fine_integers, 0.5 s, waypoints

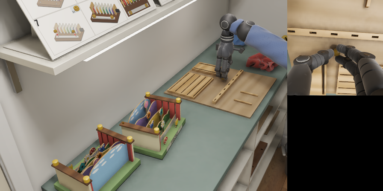R 393 -873 865, 1 0 -100, 72 69 1, 3, tips 0 -14 177, 15 12 179, -15 11 178. Base. Camera 984 385 1595, -12 -84 -52, -98 19 -7
39285,-87277,86495,12291,28798,23,283,0,-1383,17658,1517,1223,17856,-1517,1077,17808,0,0,0

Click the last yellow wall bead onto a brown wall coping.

53777,-75380,93396,11402,27666,-315,0,0,-177,17127,1517,232,17483,-1517,330,17501,-1,-2,-4
